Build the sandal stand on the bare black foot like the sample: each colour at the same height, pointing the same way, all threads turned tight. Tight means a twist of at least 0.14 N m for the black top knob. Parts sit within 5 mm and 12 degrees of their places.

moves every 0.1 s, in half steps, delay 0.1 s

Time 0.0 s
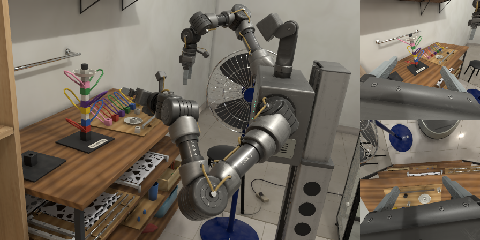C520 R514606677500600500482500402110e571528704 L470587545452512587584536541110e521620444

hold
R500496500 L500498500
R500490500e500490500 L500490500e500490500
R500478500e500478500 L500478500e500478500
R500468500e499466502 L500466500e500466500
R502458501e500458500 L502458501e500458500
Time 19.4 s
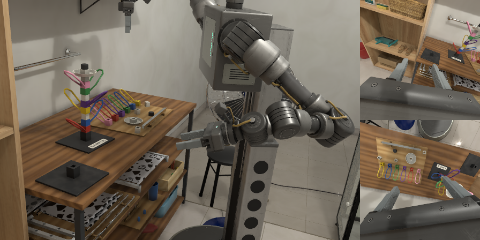C520 R439551671500600500513500401110e488473716 L509604489407533514515500599060e623591510

B497500576
B498500573
B498500569
L498500499 B498500563
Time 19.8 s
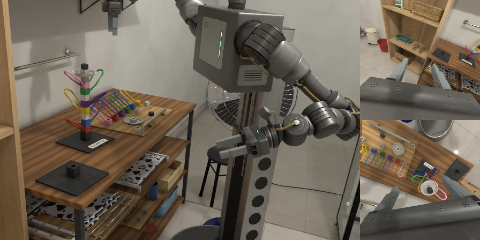C520 R428551642500600500535500406110e465473696 L536604481406533493492500600060e643591527

B498500557
R501500503 B498500552
L499498502 B498500546
R501500503 B498500540
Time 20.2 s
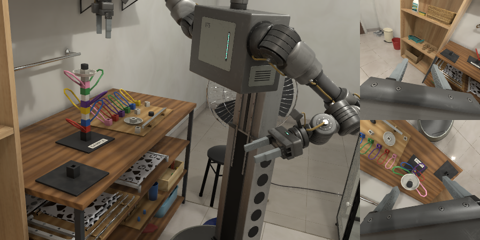C520 R424551620500600500550500413110e450473678 L557604478408533477476500597060e656591542

B499500533
B499500526
B499500518
R501500503 L497500501 B499500511
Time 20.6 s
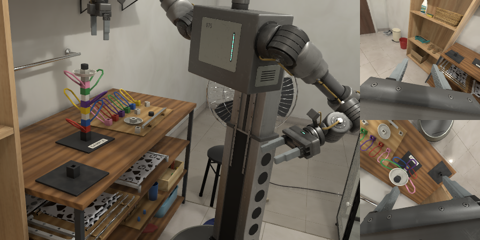C520 R423551607500600500557500418110e444473667 L569603478411533469467500594060e662591552

hold
hold
hold
hold
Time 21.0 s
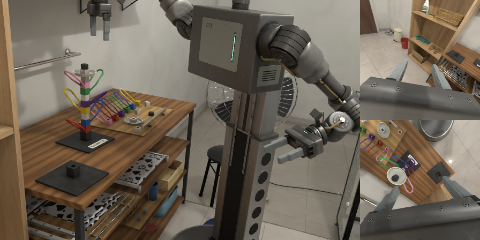C520 R423551606500600500558500419110e443473665 L570603479411533468466500594060e663591554

hold
hold
R503504499500500500460
R511526498504494500460
R521554497509488501460
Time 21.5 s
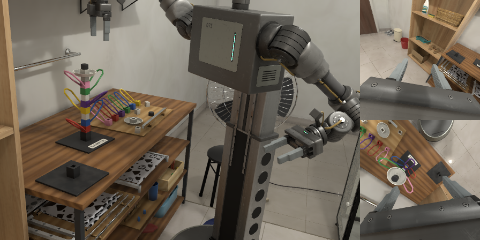C520 R424552606500600500559500419110e443473665 L570603479411533468466500594060e663591554

R532582494511484502500
R539596491512482503460e470526457
R542604494512480503460e469528445
R542604494512478503473e468532435
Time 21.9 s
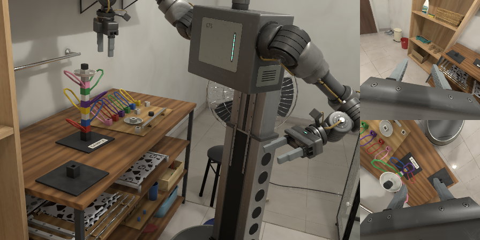C520 R430569605498600509567508427060e438478659 L570603479411533468466500594060e663591553

R543606496510478504500e458552435
R540604500508480505500e454568435
R538606503506480506500e459570434
R536608506506478506500
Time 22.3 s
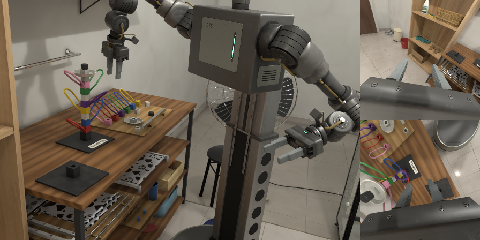C520 R439590604492599515577515438040e430487645 L570603478411533468466500594060e663591554

R536608511503478507500
R534606514498480506500
R534604522495482504500
R530604531494482501500
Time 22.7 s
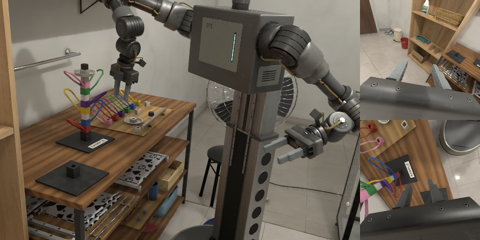C520 R446612606486598515585520450040e423504631 L570604478411533468466500594060e663591554

R528602542491484499500
R524598551489486495500e475624562
R522588562485490490500e480618627
R522582573483492486500e500620690
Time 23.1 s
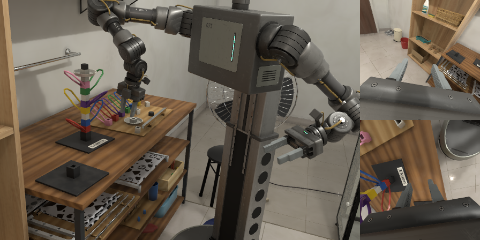C520 R452633615487599507590515459040e418527633 L570604478411533468466500594060e663591553

R519570586480494487500e536610734
R518560595481496488500e565578743
R520548598479496492500e595536734
R523540598480496494500
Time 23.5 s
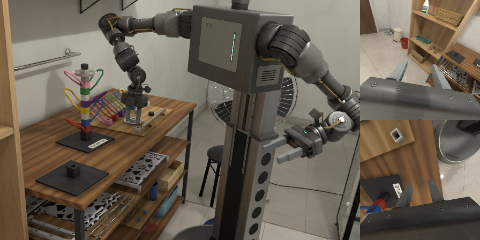C520 R456647633496600495592501461040e423548675 L570603479411533468466500594060e663591553

R526532597478496500500
R530526598476498504500
R532520599476498508500
R534516600475498513500
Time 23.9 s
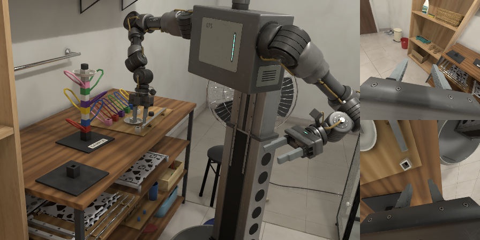C520 R462654653496598481593496463040e446546712 L570603479411533468466500594060e663591553

R532512599476498515500e560454548 Le498500499
R531508600475498517500e530466524
R530506602473496516500e507488507
R529502604471496515500e497510501
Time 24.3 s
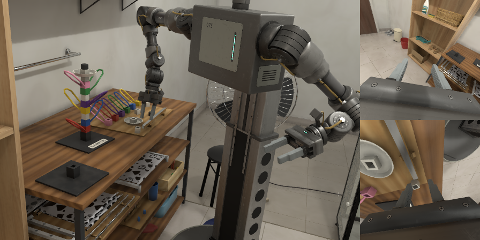C520 R468656674487593465594500465040e460537724 L570603479411533468466500594060e663591554

R528500601471496512500
R524498596472496511500
R517496577477498507500
R512496555483498504500e509544501
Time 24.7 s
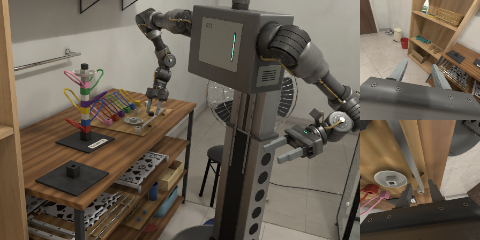C520 R473656695481583448595501468040e460541723 L570603479411533468466500594060e663591554

R508498529
R504500512497500501500
hold
hold
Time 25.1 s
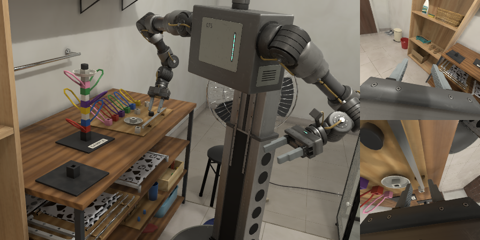C520 R475656700481580443595500469040e461547723 L570603479411533468466500594060e662591554

hold
R495520490
R490538479
R485552471500498500500
R485552471
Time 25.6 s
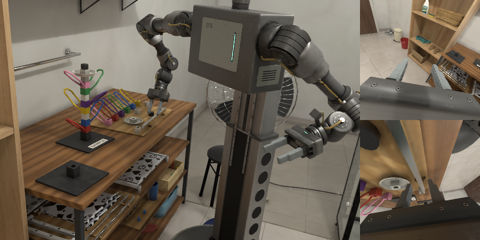C520 R473660698481580443595500468040e461550723 L570603479411533468466500594060e662591554

R488544474
R491530480
R498514489
hold
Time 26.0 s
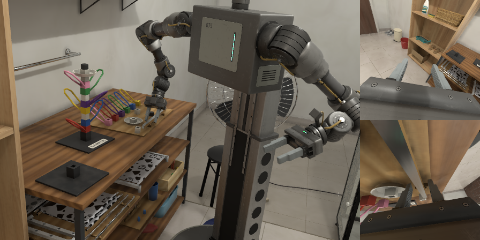C520 R471668693482580443595500469040e461557721 L570603479411533468466500594060e662591554

hold
hold
R499500502500500500460
hold
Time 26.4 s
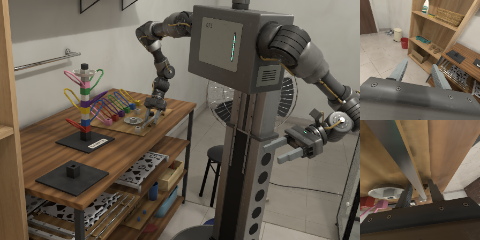C520 R471669692482580443595500469040e461557721 L570603479411533468466500594060e662591554

hold
hold
hold
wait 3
R501470498
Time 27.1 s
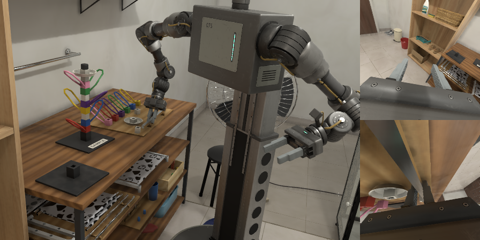C520 R471669692481580443595500469015e461557721 L570603479411533468466500594060e662591554

R499444490503498499500
R491438461511492498500
R485450424519484493500
R481464400524476492500
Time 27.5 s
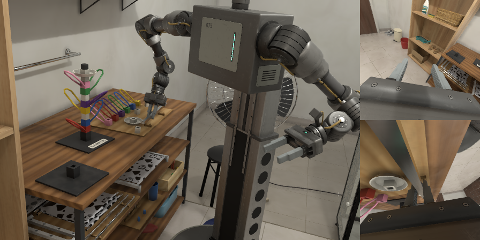C520 R470661689483582445596501471015e459547722 L570603479411533468466500594060e662591554

R481476393529472492500
R481484396528472494500
R480486397527472496500
R481486400527470498500
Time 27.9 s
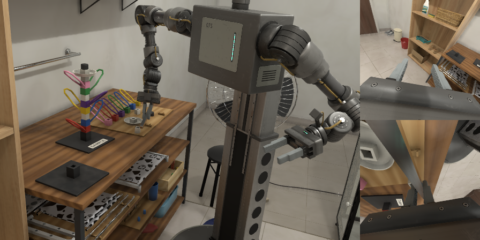C520 R467656669495591459599500488015e458536722 L570603478411533468466500594060e662591554

R481486403526470500500
R482486405525468502500
R481488407526468504500
R480486412525468506500
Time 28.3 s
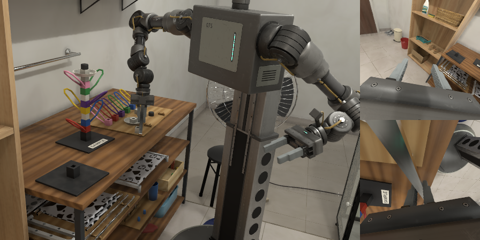C520 R463653649502597476600500509015e451547716 L570603479411533468466500594060e662591554

R482486413523468508500e411590358
R484486414524468511500e404566327
R486484415525470513500e405534299
R488482414525472513500e411488275
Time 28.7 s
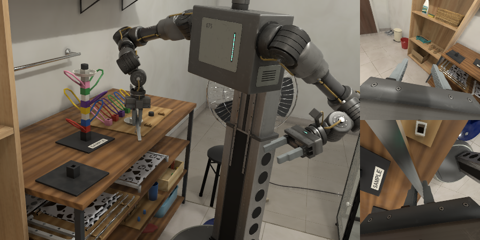C520 R459650631500600492595503532015e434565690 L570603479411533468466500594060e663591553

R489482417526472514500e426450258
R484482421527472517500e455426255
R483480423528474520500e488426267
R479478425527476522500e516430289
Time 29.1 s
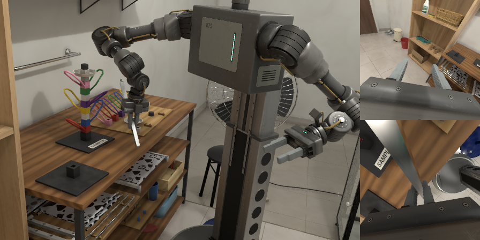C520 R456646614489599507586506551015e420558644 L570603479411533468466500594060e663591554

R476476426525476521500e536432317
R468478427524476522500e547434340
R460478429524476522500e560438358
R451476431522474521500e566438378
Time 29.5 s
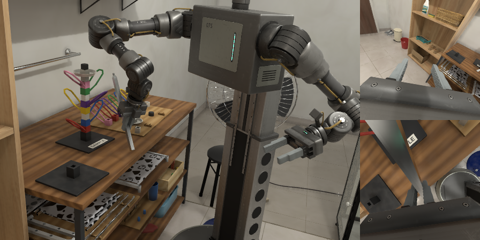C520 R451642598472594520575508566015e426544606 L570604479411533468466500594060e662591554

R446474432522474521500e568440394
R441474432522474521500e569448407
R441474432520474520500e571464419
R441472432520474520500
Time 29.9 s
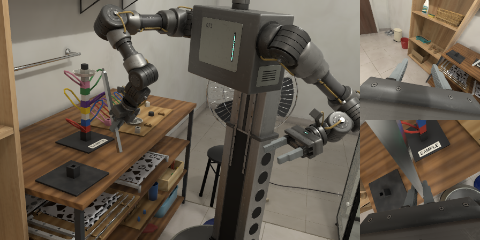C520 R440637584454584528560506580015e439532584 L570603478411533468466500594060e662591554

R444472436520476520500
R452474445515482517500
R466482460511486512500
R482490479505492508500
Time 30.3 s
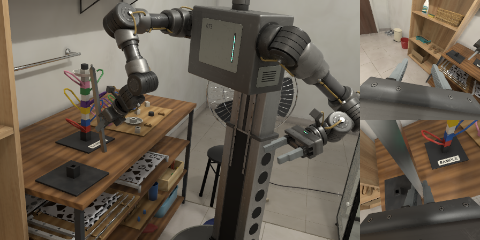C520 R429632571439573531546501589015e450530573 L570603478411533468466500594060e663592553

R494496494502496504500
hold
hold
hold
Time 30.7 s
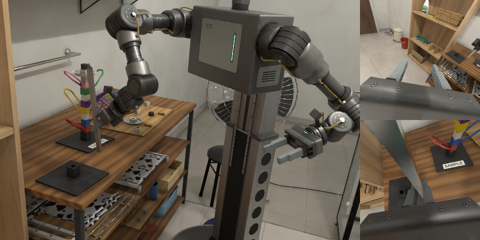C520 R427631568436570530542500591015e452531571 L570603479411533468466500594060e663592553

R486504484501500503500
R470506465503500507500
R453510447505500510500
R445512437506498513500
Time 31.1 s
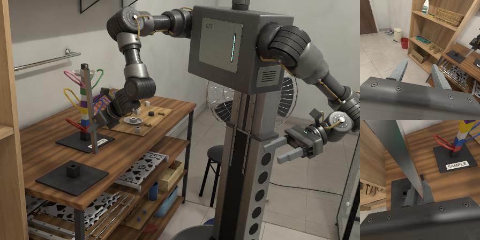C520 R423632564434568531543500590015e453533570 L570603479411533468466500594060e663592553

R444514436503498514500
R449512439504498512500
R460508455504498509500
R471504467502498508500
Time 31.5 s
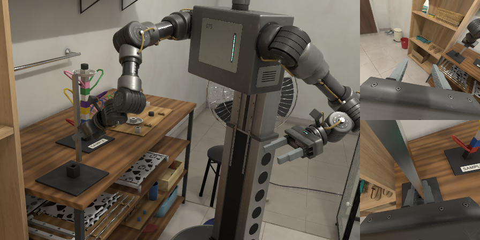C520 R412634551429561534542499591015e459544566 L570604478411533468466500594060e663592553

R483502482
hold
hold
hold
